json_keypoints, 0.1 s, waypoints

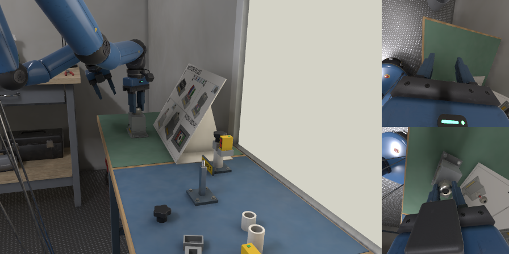R 560 120 101, 0 0 -100, 98 20 0, 32. L 555 345 124, 42 12 -90, 84 -42 34, 52. Base. Camera -126 -941 410, 65 71 -29, 74 -67 3
{"right": {"points": [559.8, 120.8, 220.7, 534.9, 115.1, 100.6, 585.7, 125.6, 100.8]}, "left": {"points": [504.9, 330.6, 232.2, 585.2, 329.7, 136.0, 524.6, 359.5, 111.9]}, "base": [0.0, 0.0, 0.000]}

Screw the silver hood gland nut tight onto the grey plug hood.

{"right": {"points": [559.4, 120.7, 221.3, 534.9, 125.6, 101.2, 584.4, 114.5, 101.4]}, "left": {"points": [504.8, 329.8, 232.5, 585.1, 328.9, 136.4, 524.5, 358.7, 112.2]}, "base": [0.0, 0.2, 0.001]}
